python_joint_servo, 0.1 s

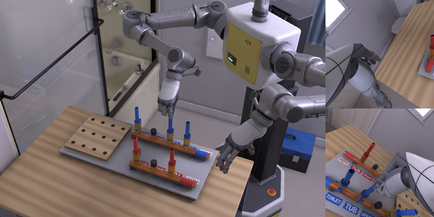R joints 85 37 -77 127 51 -75 78, 532 81 204, 2 1 -100, 82 57 2, 0, tips 17 43 134, 18 54 135, 7 47 74, -11 44 65. L joints 22 107 -12 105 -83 59 -160, 522 457 305, 0 0 -100, -100 0 0, 104, tips 9 10 133, 25 -112 135, 6 -113 135, -11 -113 131. Torso joints 702. Base. Camera 1162 1071 1230, -39 -66 -64, -86 52 0
right.servo_j([1.479, 0.653, -1.343, 2.212, 0.885, -1.303, 1.357])
right.gripper.move(0.000)
right.move_thumb(0.017, 0.043, 0.134)
right.move_index(0.018, 0.054, 0.135)
right.move_middle(0.007, 0.047, 0.074)
right.move_ring(-0.011, 0.044, 0.065)
left.servo_j([0.381, 1.867, -0.216, 1.838, -1.452, 1.032, -2.785])
left.gripper.move(0.104)
left.move_thumb(0.009, 0.010, 0.133)
left.move_index(0.025, -0.112, 0.135)
left.move_middle(0.006, -0.113, 0.135)
left.move_ring(-0.011, -0.113, 0.131)
torso.move(0.702)
base.move(0.000, 0.000, 0.000)

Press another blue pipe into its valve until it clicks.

right.servo_j([1.461, 0.646, -1.362, 2.202, 0.874, -1.297, 1.354])
right.move_thumb(0.022, 0.065, 0.125)
right.move_index(0.023, 0.033, 0.125)
right.move_middle(0.007, 0.047, 0.071)
right.move_ring(-0.011, 0.045, 0.062)
left.servo_j([0.403, 1.844, -0.217, 1.829, -1.467, 1.060, -2.786])
torso.move(0.700)
